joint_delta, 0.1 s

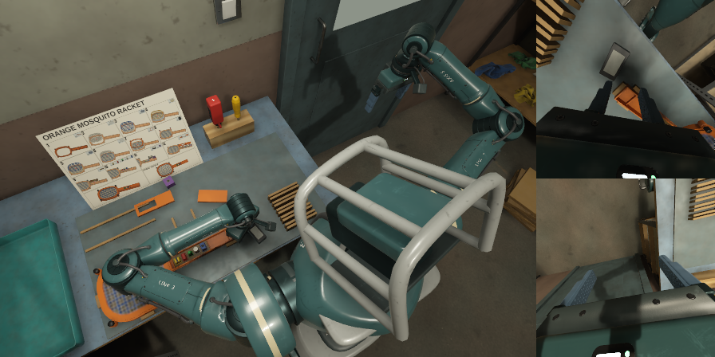R joints 126 74 -99 103 -74 113 -149, 382 -398 325, 0 0 -100, 0 100 0, 110. L joints 72 45 -87 136 -106 92 -59, 289 134 81, 0 0 -100, -50 86 0, 47. Torso joints 380. Base. Camera 28 225 989, 38 -25 -89, -48 -88 3

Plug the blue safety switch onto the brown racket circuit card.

R500500500500500500500500 L500455487492491502450500 B500500500
